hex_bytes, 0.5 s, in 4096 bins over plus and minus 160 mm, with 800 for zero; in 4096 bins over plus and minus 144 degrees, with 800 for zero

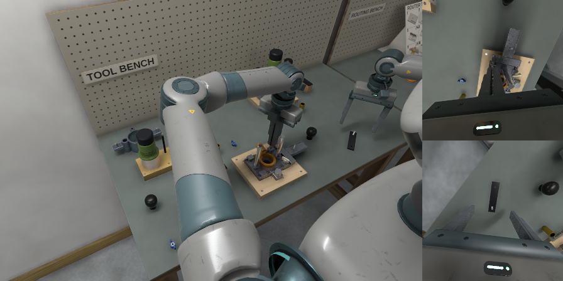R 562 699 775, 0 100 0, -90 1 43, 104. L 218 685 670, 0 100 0, 75 0 -67, 4. Base. Camera 761, 0 71 70, 100 0 0

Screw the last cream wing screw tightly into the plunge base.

8008008008008008002F88007F67E180480278CDFE800800800
